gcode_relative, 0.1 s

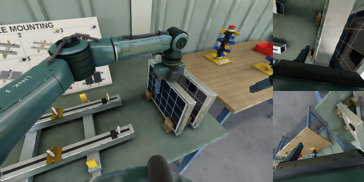R 437 -352 259, 51 -1 -86, 0 100 -1, 110. L 527 -48 147, 0 1 -100, 50 -86 -1, 60. Base. Head 8 43. Camera 111 12 507, 72 11 -68, 15 -99 0

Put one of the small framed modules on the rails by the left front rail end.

T2 G91 G1 X-0.1 Y0.0 Z-2.4
